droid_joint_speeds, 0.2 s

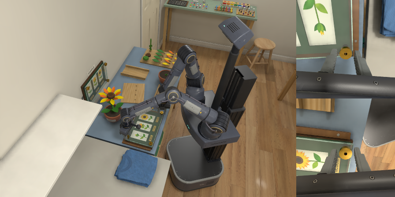R joints -51 42 -40 129 16 23 111, 329 -118 55, 0 0 -100, -95 31 0, 35. L joints -36 77 -52 54 34 68 142, 619 45 62, 0 0 -100, 62 78 0, 35. Torso joints 499. Base. Camera 697 914 1335, -17 -67 -72, -98 22 2

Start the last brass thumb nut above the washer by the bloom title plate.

[0.01, -0.01, 0.00, 0.01, 0.00, 0.00, -0.01, 0.68, 0.01, 0.05, 0.02, 0.02, 0.01, -0.06, 0.00, 0.68, 0.000, 0.000, 0.000, 0.00]
